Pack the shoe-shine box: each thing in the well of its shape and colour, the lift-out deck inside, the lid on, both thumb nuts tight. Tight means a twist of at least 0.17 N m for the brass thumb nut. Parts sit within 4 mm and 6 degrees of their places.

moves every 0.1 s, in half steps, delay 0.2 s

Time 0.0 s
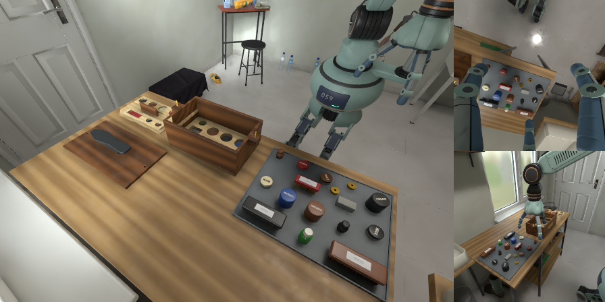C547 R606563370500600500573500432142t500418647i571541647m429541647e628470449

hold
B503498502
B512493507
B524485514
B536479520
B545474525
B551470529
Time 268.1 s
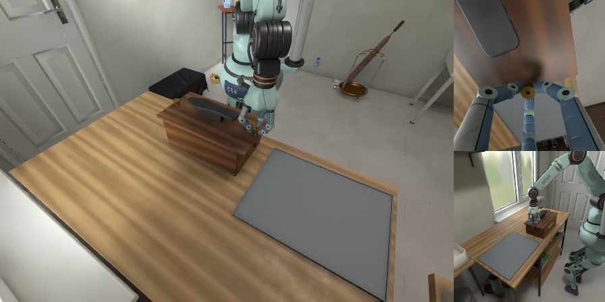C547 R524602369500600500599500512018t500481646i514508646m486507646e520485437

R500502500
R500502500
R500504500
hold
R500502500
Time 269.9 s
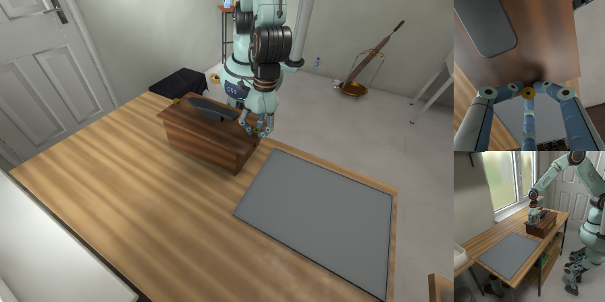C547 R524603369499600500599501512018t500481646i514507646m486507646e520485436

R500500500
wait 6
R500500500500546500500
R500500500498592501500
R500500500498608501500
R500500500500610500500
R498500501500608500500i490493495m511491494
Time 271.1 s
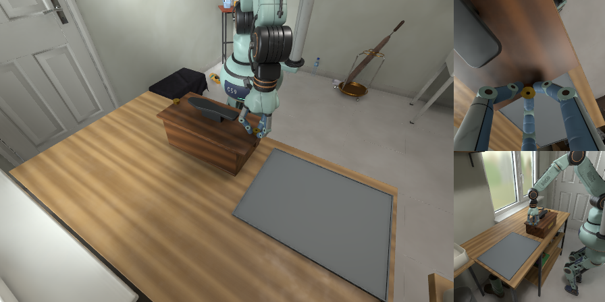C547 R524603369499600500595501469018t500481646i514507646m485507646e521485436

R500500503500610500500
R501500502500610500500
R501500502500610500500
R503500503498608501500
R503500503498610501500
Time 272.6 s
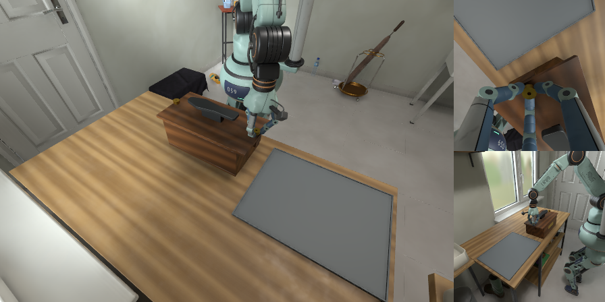C547 R524604370499600500403499525018t500482645i515509646m486509646e520485436

R505500496499608498500
R503498497497600500500
R503498497498564501500t500509496i488491494m510489494
hold
hold
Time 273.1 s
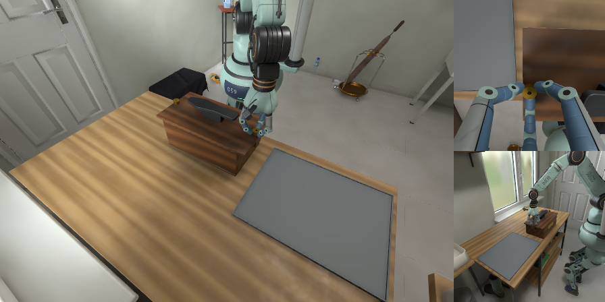C547 R524604370499600500464499593018t500482645i516508646m487509646e520485436

hold
Ri487492493
R502500496t500506497i492495496m506493496
R500500497t500501500i499499500m501499500
R497502497t500498500i502500500m499501500
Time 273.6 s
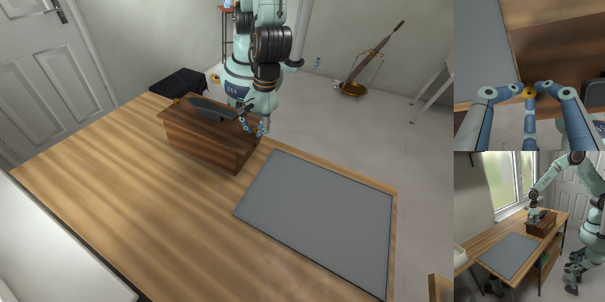C547 R524604370499600501469499595018t500482645i516508646m487509646e520485436

Rt500496500i504501500m497502500
R499502498500494500500t500496500i504502500m496502500
R500500500500490500500
R500500500500472500500t500501500m498500500
R500500500500434500500t500499500i502502500m497501500
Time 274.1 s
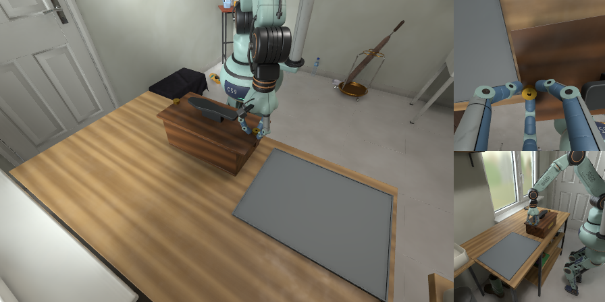C547 R524604369499600501465499594028t500477646i520510647m483512647e520486436

R500500500502404499500
R500500500502392499500t500498501m497500500
R500500500502390499500m498500500
R500500500500390500500t500499501
R500500500500390500500
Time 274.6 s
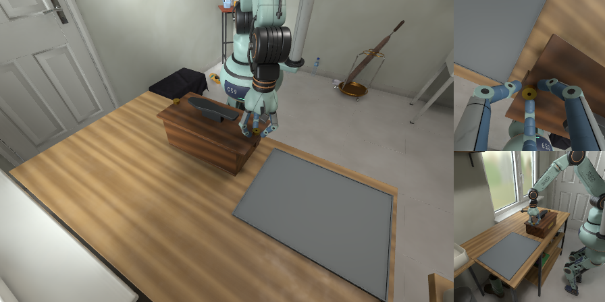C547 R524604369499600501407499537032t500476646i522512647m479512647e520486436

R500500500502390499500
R500500500502390499500
R500500500502390499500
R500500500502388499500
R500500500502390499500
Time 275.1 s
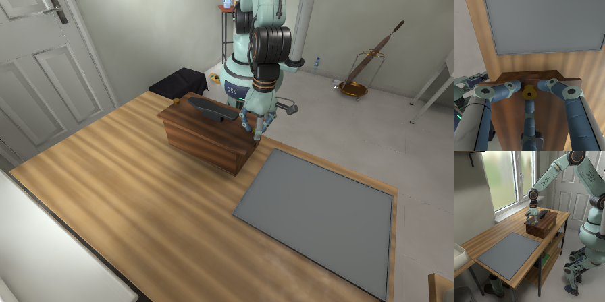C547 R524604369499600500420500440033t500475647i522512647m479512647e520485436

R500500500500390500500
R500500500500390500500
R500500500502390499500
R500500500502392499500
R499500498500390500500
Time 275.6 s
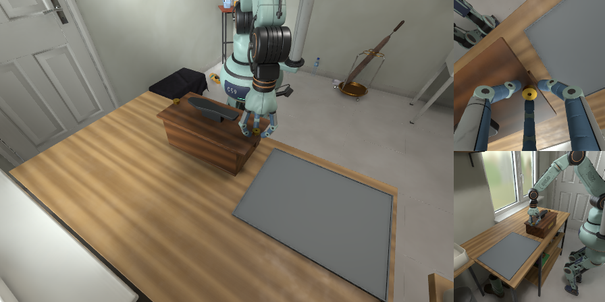C547 R524604369499600500511500401033t500475647i522512647m479512647e520485436

R500500500500390500500
R500500500500390500500
R500500500502390499500
R500500500503390500500
R500500500500390500500
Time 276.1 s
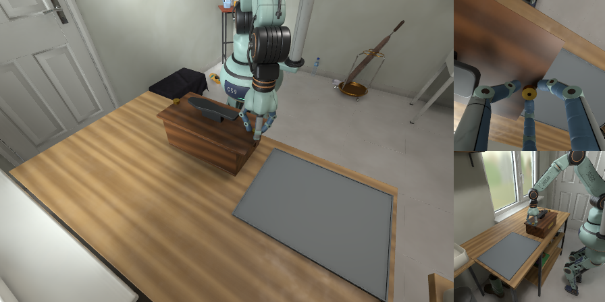C547 R524604369500600500591500458033t500475647i522512647m479512647e520485436

R500500500500390500500
R500500500500390500500
R502500499500390500500
R500500500502392499500
R500500500502388499500
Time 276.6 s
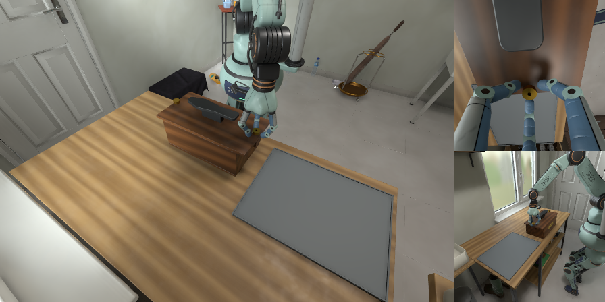C547 R524604369499600500583500556033t500475647i522512647m479512647e520485436

R500500500500390500500
R500500500500408500500
R500500500500448500500
hold
hold
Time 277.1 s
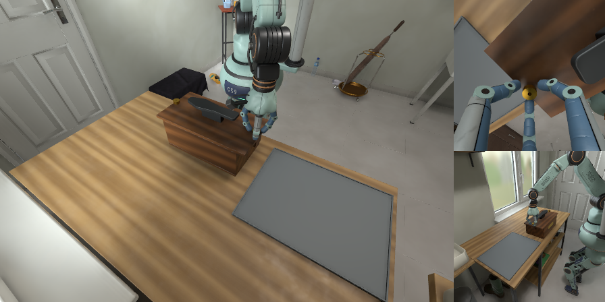C547 R524604369499600500514500599033t500475647i522512647m479512647e520486436

hold
R500500500500500500500
Rt500506500i495498500m505497500
R500500500500502500500
Rt500506500i495497500
R500500500500504500500t500502499i498499499m502499499
R500500500500510500500t500506497i492495496m508496496
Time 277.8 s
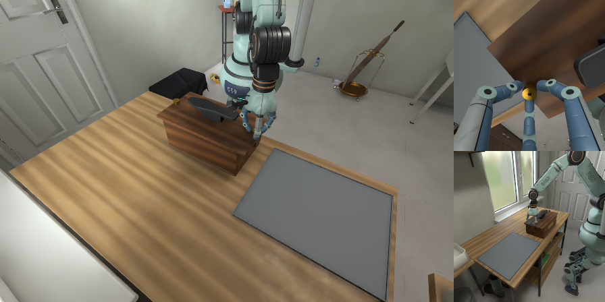C547 R524604369499600500514500599024t500481647i518511647m482510647e520486436

R500500500500520500500t500509496i488493494m511493494
R500500500500546500500t500508497i490494496m509494496
R500498500500580500500t500508497i489494495m510493495
R500498500498602501500i489495495
R500498500498606501500t500509496i487494494m511492494
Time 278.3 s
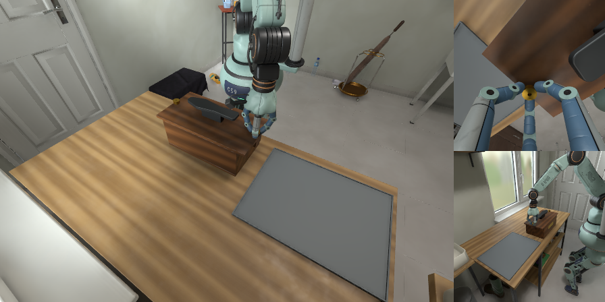C547 R524604369500600500540500592019t500483646i516509646m485509646e520486436

R500498500500608500500t500510496i486494493m512492494
R500498500500610500500t500511495i485493492m512491493
R500498500498610501500i486494493m512492493
R500498500498608501500t500509496m511492494
R500498500500610500500i488494494
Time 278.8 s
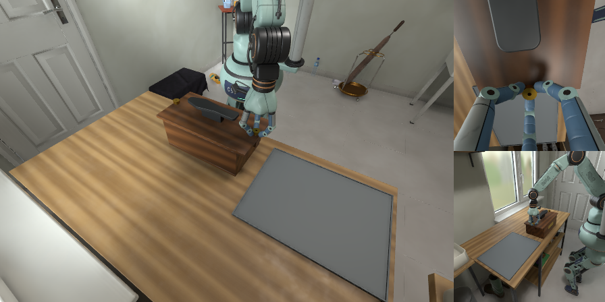C547 R524604369499600500599501516019t500483646i516509646m485509646e520485436

R500498500500608500500i488495494m510493494
R500498500498608501500t500508496
R500498500498610501500m509493495
R500498500499608498500i489495495
R500498500499608498500
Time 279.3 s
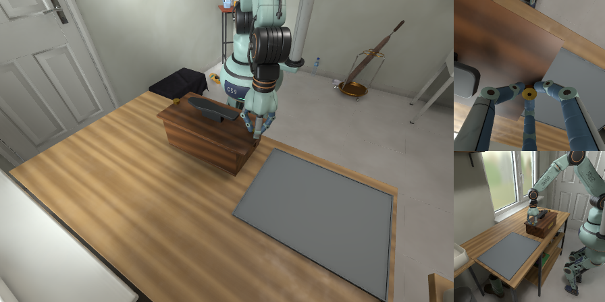C547 R524604369499600500565501424019t500483646i516509646m485509646e520486436

R500498500500610500500t500509496i488495494m510493494
R500498500498608501500
R500498500498608501500
R500498500500608500500
R500498500500608500500
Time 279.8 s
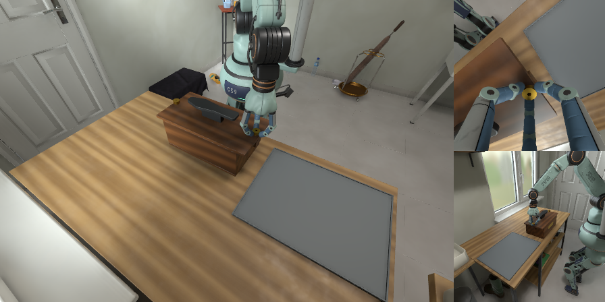C547 R524604369499600500470500405019t500483646i516509646m485509646e520485436

R500498500498608501500i488494494m511492494
R500498500498608501500
R500498500498608501500
R500498500500610500500
R500498500500608500500
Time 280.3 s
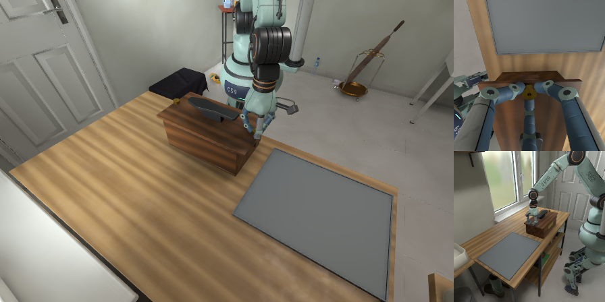C547 R524604369499600500403499475019t500483646i515509646m485509646e520486436

R500498500498610501500
R500498500498610501500
R500498500498610501500
R500498500498608501500
R501498502500584500500
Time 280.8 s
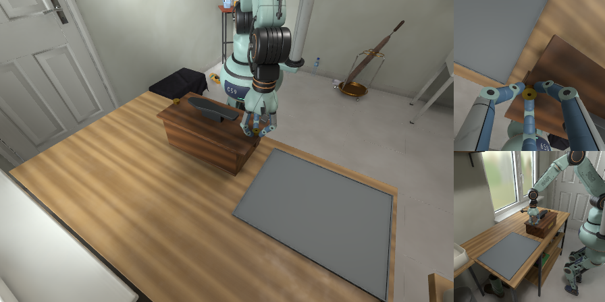C547 R524604369499600501428499570019t500483646i515509646m485509646e520486436

R500498500500540500500
R500498500t500508496i490496495m509494495
Rt500507497i492497496m508494496
Rt500506497m507495496
hold
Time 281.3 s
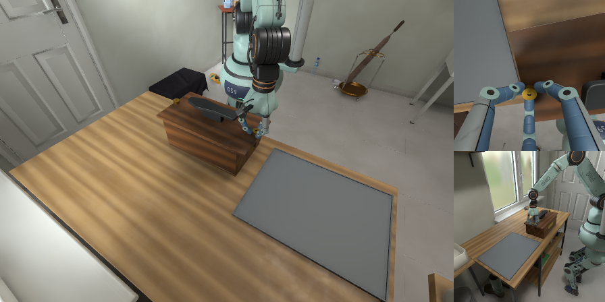C547 R524604369499600501469499595019t500483646i516509646m485509646e520486436

Rm508494496
Rt500506498i492497497m507495497
Rt500502499i497499499m503498499
R500500500500498500500t500499500i501500500m499500500
R500500500500494500500t500497500i502501500m498501500
R500500500500488500500t500495500i504502500m496502500
R500500500500454500500m496502500
R500500500500416500500t500497500
R500500500502396499500t500498500i502501500m498501500
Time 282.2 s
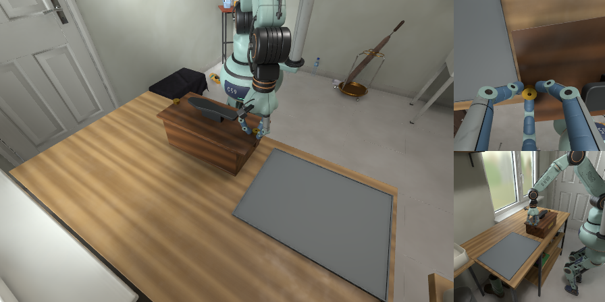C547 R524604369499600500461499592027t500478646i519511646m482510646e520486436

R500500500502392499500m499501500
R500500500500390500500
R500500500500390500500
R500500500502390499500
R500500500502390499500
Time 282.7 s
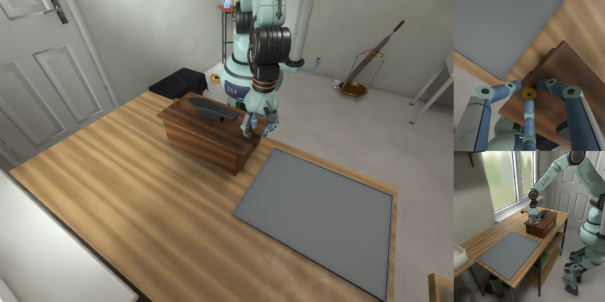C547 R524604369499600500402499518032t500476646i521512647m479512646e520486436

R500500500502392499500
R500500500500390500500
R500500500500388500500
R500500500502390499500
R500500500502392499500
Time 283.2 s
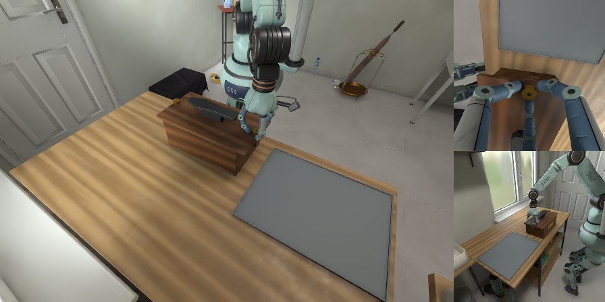C547 R524604369499600500434500425032t500476646i521512647m479512646e520486436

R500500500500390500500
R500500500500390500500
R500500500500388500500
R500500500503390500500
R500500500503390500500
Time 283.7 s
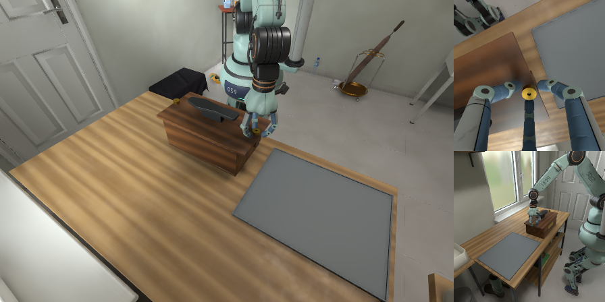C547 R524604369500600500530500405032t500476646i521512647m479512646e520485436

R500500500500390500500
R500500500500390500500
R500500500502390499500
R500500500502390499500
R500500500500390500500
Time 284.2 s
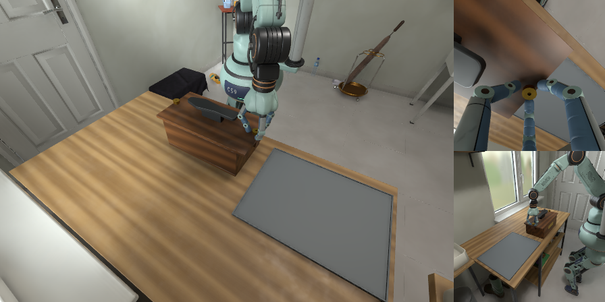C547 R524604369499600500597501477032t500476646i521512647m479512646e520486436

R500500500500388500500
R500500500500390500500
R500500500500392500500
R500500500500390500500
R500500500502392499500
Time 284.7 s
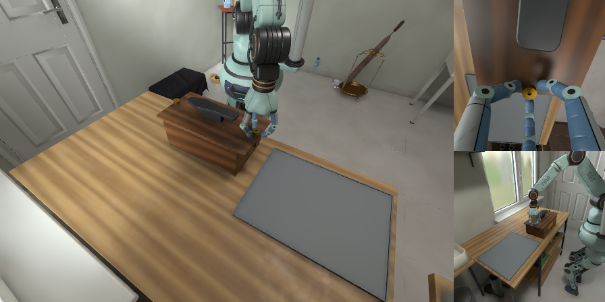C547 R524604369499600500570500571032t500476646i521512647m479512646e520486436

R500500500502426499500
R500500500500470500500
hold
hold
hold
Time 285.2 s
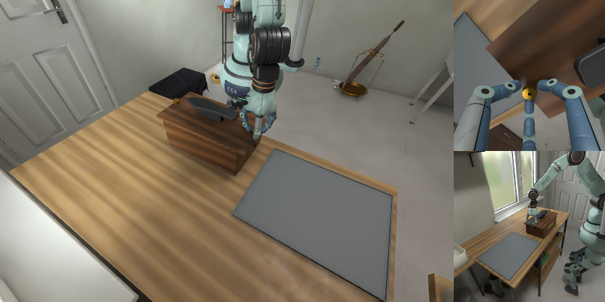C547 R524604369500600500513500599032t500476646i521512647m479512646e520486436

R500500500500502500500t500504500i496498500m504498500
hold
R500500500500504500500t500504500i496498500m504498500
R500500500500506500500t500501500i499500500m501500500
R500500500500516500500t500504499i495497498m505497498
R500500500500530500500t500503500i498498500m502498500
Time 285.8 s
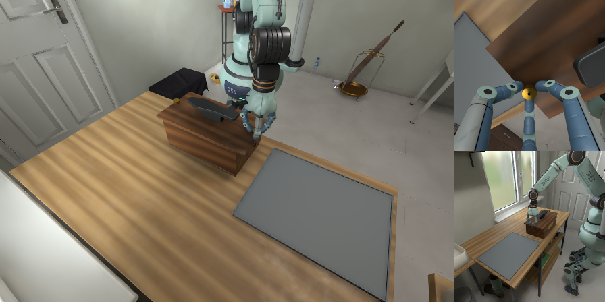C547 R524604369499600500516500599024t500480646i517510647m483510647e520486436

R500500500500562500500t500504499i494497498m505497498
R500500500498592501500t500508496i488494494m510494495
R500500500498606501500t500512494i483493491m515491491
R500500500500608500500t500510495i485494492m514491492
R500498500500608500500t500510495i485494492
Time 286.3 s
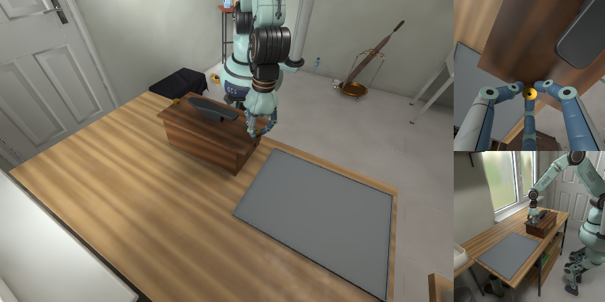C547 R524604369499600500565500576019t500482646i516508646m485509646e520486436

R500498500500610500500
R500498500498610501500
R500498500498610501500i484495492
R500498500500608500500
R500498500500610500500
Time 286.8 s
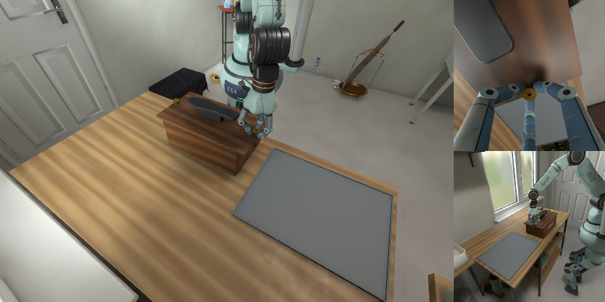C547 R524604369499600500599501485018t500483645i515507646m485509646e520486436

R500498500498608501500
R500498500498610501500
R499498498500610500500
R499498498500608500500
R500498500498610501500
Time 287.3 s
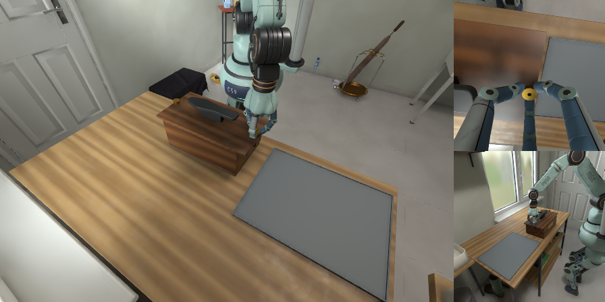C547 R524604369499600500539501408018t500483645i515508646m485509646e520486436

R500498500498610501500
R500498500498608501500
R499498498498608501500
R500498500497610500500i484496492m514491492
R498498501499608498500
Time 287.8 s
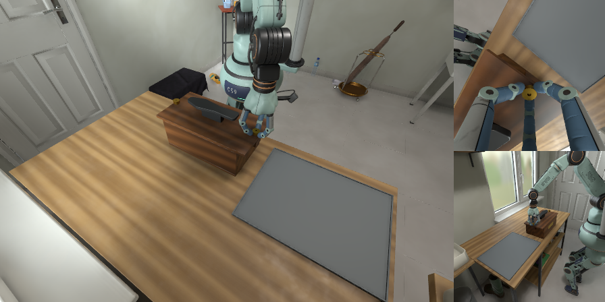C547 R524604369499600501442500418018t500483645i515508646m485509646e520486435

R498498501500608500500
R500498500500608500500
R500498500498608501500
R498498501498610501500
R498498501498610501500
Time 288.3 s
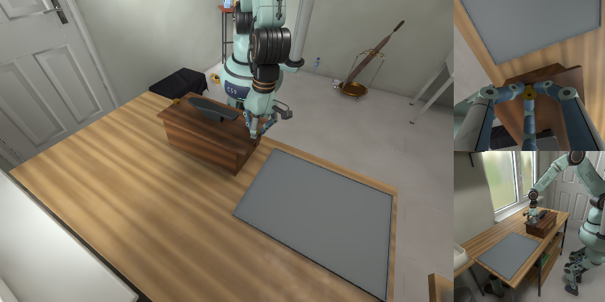C547 R524604369500600501400500506018t500483645i515508645m485509646e520486435

R500498500500608500500
R501498502500606500500
R501498502498600501500
R501498502498562501500
R500498500500524500500
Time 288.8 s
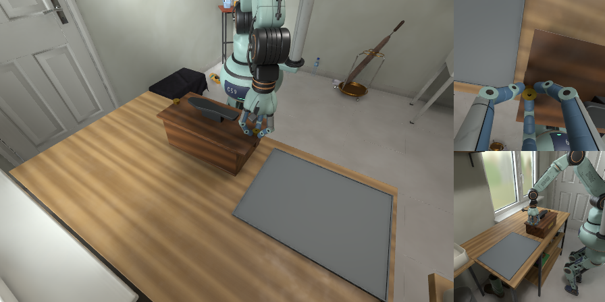C547 R524604369500600500452499588018t500483645i515508645m485508646e520486436

hold
hold
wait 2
R500496500
hold
hold
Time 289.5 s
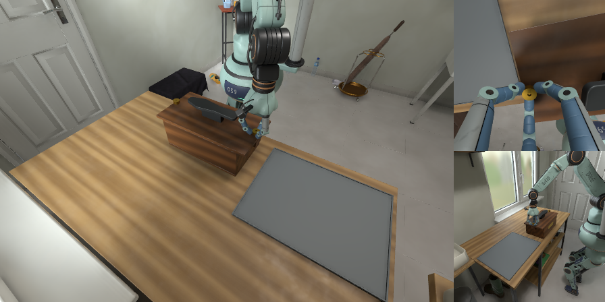C547 R524604369499600500469499595018t500483645i515509646m485509646e520486435

Ri484496492m516491491
Rt500508496i488496494m513493493
Rt500503499i495499498m505497498
R500498500500498500500t500499500i501500500m499500500
R500498500500494500500t500497500i502501500m498501500
R500498500500484500500t500496500i503502500m497502500
R500500500500450500500
R500502500500412500500
R501502502502394499500t500498500i503501500m498501500
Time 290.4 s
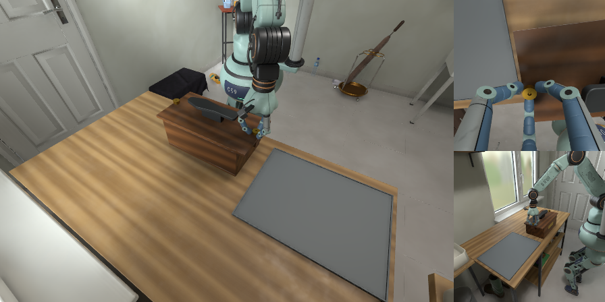C547 R524604369499600500453499588026t500479646i518510646m481511646e520486436

R500500500502392499500m498501500
R500500500500390500500t500498500i502501500
R500500500500390500500t500498501
R500500500502388499500i501501501
R500500500502390499500
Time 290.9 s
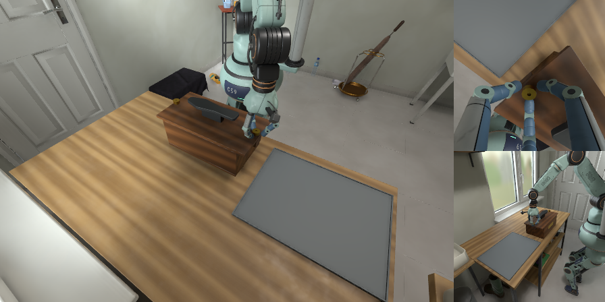C547 R524604369499600500400499506031t500476646i520512646m479512646e520486436

R500500500500392500500
R500500500500390500500
R500500500502390499500
R500500500502390499500
R500500500500390500500
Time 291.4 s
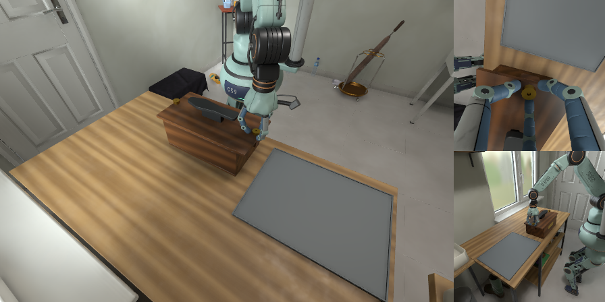C547 R524604369500600500443500418033t500475647i521512647m479512646e520486436

R500500500500388500500
R500500500500388500500
R500500500503390500500
R500500500503392500500
R500500500500392500500
